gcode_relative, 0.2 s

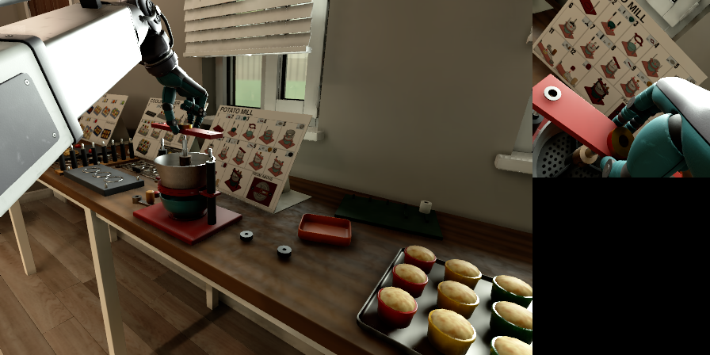R 679 355 238, 0 1 -100, 100 -5 0, 32, tips 15 23 122, 24 70 123, 6 70 123, -8 28 67, -17 30 58. Base. Camera 226 -151 331, 81 50 -30, 53 -85 4

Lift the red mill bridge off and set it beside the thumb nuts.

G91 G1 X-0.3 Y-32.1 Z8.1 A0.0 B0.0 C0.0 S17.2
